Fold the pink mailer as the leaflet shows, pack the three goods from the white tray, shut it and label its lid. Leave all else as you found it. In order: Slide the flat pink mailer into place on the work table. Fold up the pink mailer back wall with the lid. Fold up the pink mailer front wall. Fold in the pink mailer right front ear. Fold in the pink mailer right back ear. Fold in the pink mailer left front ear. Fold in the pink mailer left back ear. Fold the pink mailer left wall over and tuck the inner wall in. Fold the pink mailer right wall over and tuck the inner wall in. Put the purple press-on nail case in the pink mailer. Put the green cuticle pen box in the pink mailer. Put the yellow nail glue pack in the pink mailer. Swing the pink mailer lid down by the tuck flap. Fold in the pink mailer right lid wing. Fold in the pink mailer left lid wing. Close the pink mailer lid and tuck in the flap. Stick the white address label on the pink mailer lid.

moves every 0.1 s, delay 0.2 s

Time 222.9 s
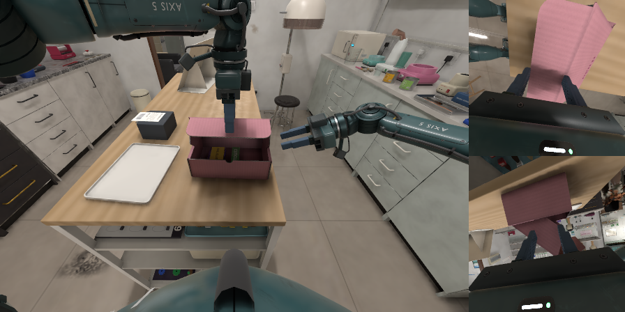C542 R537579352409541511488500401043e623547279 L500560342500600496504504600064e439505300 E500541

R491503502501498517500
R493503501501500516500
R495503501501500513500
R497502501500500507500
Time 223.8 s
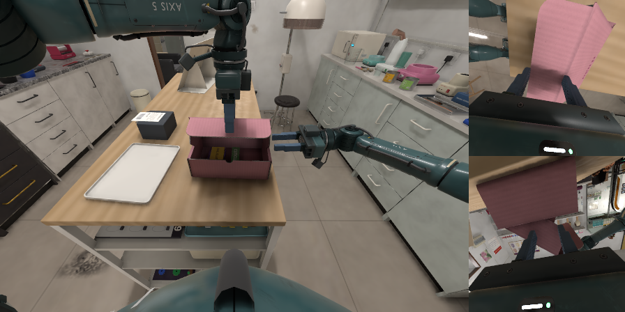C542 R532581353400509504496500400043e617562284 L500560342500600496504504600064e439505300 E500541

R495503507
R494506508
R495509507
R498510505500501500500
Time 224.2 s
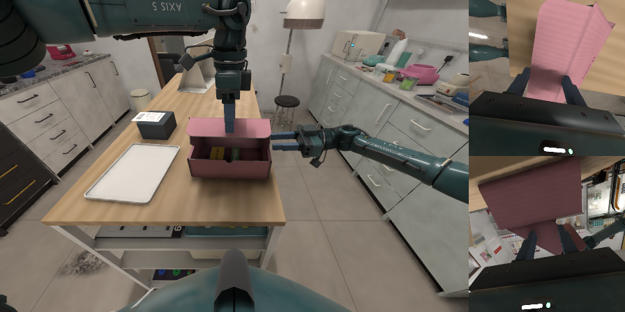C542 R530582355400509504496500400043e616562285 L500560342500600496504504600064e439505300 E500541

R499510502e498501502
R500507501
hold
hold
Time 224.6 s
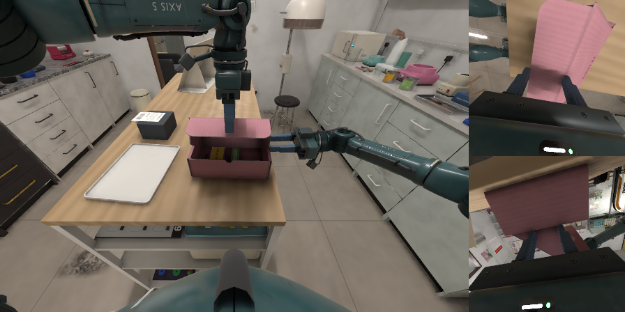C542 R529585357400508505495500400043e613564287 L499560342500600496504504600064e439505301 E500541

L499506507506501500500
L499509512513501500497
L499510510515500499500
L500509506515500499500
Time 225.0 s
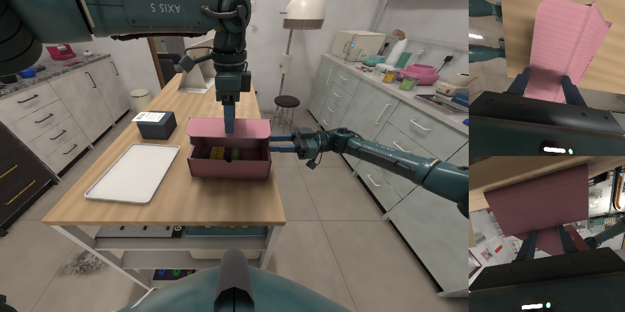C541 R529585357400507505495500400043e613564287 L499561344500600503505497600063e438505300 E500541

L500506503515500499500
L500506502515500500500
L500506503515500500500
L500506503515500499497e497487491
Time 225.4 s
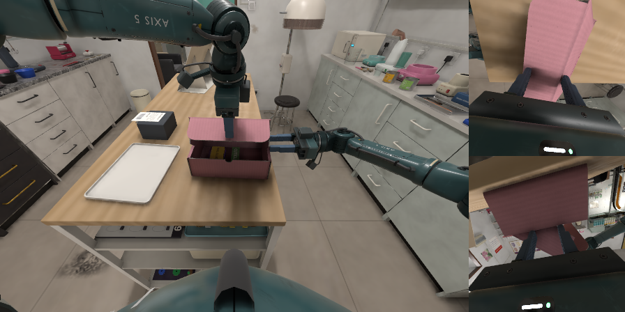C541 R529585357400507505495500400043e613564287 L499564345501597526505474597061e434502297 E500541

L500506503515500499500
L500506502515500500500
L500506502514500500500
L500505503514500499500
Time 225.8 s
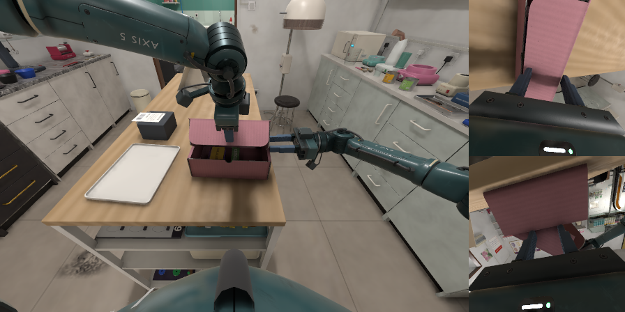C541 R529585357400507505495500400043e613564287 L499567346502588547504453588058e432497294 E500541

L500506503514500499500
L500506503513500500497
L500505503512500500500
L500505504512500500497
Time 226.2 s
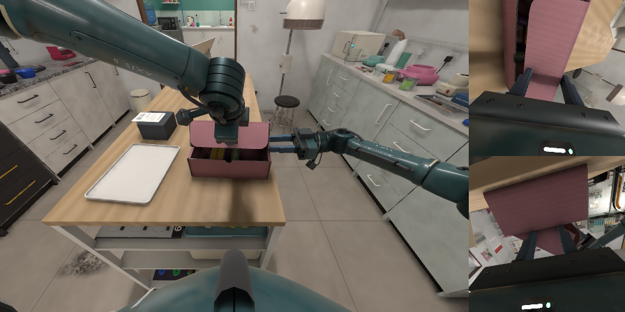C541 R529585357400507505495500400043e613564287 L499569347503576565504435576058e434493291 E500541

L500505504511500500500
L500506504511499500500
L500506505511499500500
L500506505511500500500
